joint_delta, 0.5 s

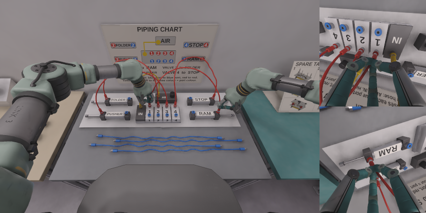R joints 85 53 -106 84 111 -63 1, 567 -335 111, 20 20 -96, 68 68 28, 0, tips 0 -2 145, 7 5 148, -7 5 147. L joints 84 19 -104 73 108 -67 18, 611 61 113, 15 -22 -96, -56 79 -27, 0, tips 0 4 143, 7 -2 147, -6 -3 147. Torso joints 460. Base. Head 0 50. Camera 102 -1 672, 64 0 -77, 0 -100 0

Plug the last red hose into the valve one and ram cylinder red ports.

R474487501473495514482526t500517490i474485480m525485481 L477490501470493509479531t500484490i470515475m530517474 B500500500
